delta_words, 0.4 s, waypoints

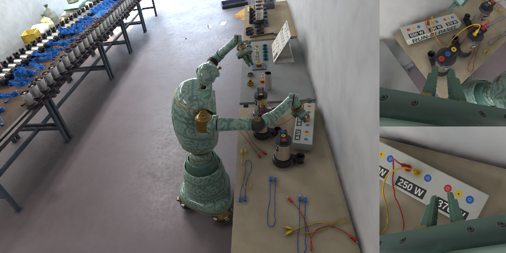R 538 1261 1543, 40 91 14, 33 0 -94, 20. L 277 1041 1991, 35 72 -60, -86 -1 -51, 19. Base. Camera 1428, -10 61 79, 99 17 0

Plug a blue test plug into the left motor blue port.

R left 34 down 1 near 105 tipnear 2 cw 22 tipleft 13 L right 0 B500500500
